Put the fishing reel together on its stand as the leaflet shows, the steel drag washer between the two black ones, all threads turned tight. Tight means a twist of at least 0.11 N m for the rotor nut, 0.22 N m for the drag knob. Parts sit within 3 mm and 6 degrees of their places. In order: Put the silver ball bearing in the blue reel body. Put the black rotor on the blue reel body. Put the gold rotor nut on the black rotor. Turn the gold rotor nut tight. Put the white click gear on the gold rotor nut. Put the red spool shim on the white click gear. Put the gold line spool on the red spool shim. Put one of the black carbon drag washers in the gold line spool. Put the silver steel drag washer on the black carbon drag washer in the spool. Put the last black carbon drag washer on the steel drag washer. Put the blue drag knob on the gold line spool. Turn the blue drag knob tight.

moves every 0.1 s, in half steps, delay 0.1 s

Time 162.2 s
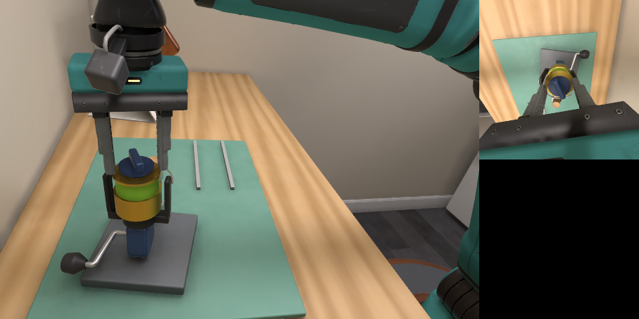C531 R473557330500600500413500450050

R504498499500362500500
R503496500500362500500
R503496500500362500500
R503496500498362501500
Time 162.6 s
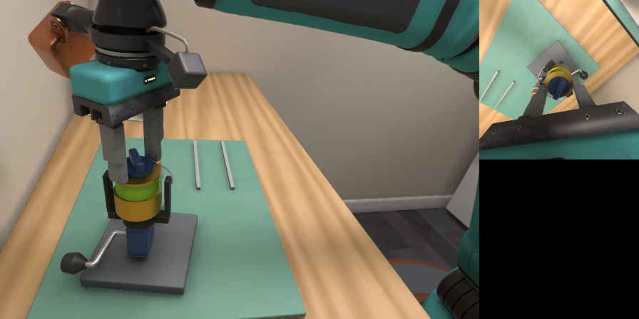C531 R473557330500600500466501406050

R503496500498362501500
R503496500498362501500
R503498500500360500500
R504498499500360500500
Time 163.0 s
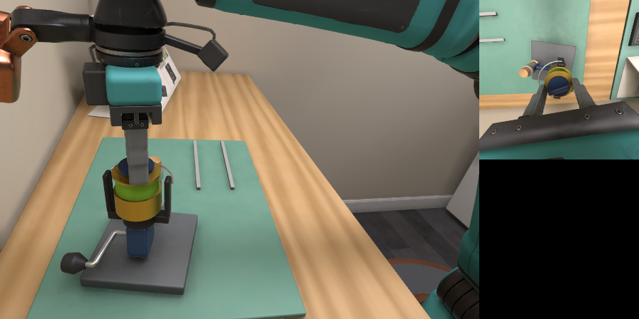C531 R473557330500600500543500410050

R504498499500362500500
R503496500500362500500
R503496500500362500500
R502496499500362500500
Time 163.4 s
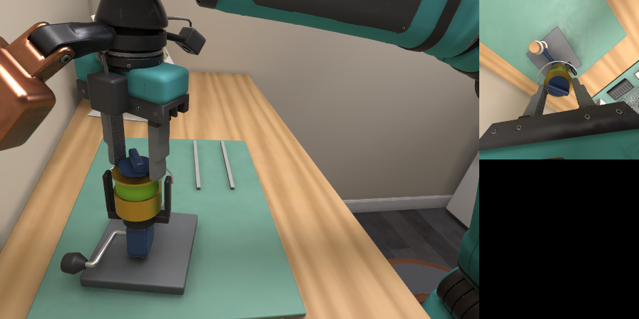C531 R473557330500600500597500478050

R502498499500362500500
R502498499500362500500
R503498500502368499500
R503496500502406499500
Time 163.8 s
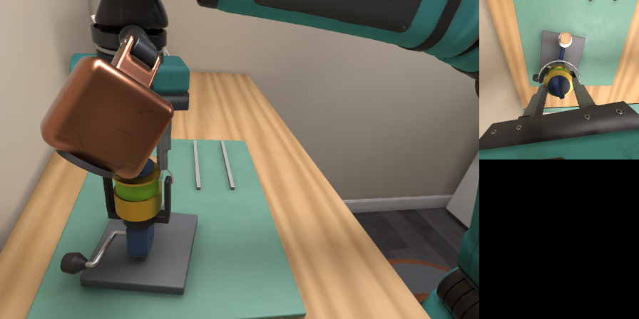C531 R473557330499600500584501554050

R504496499502448499500
hold
hold
hold
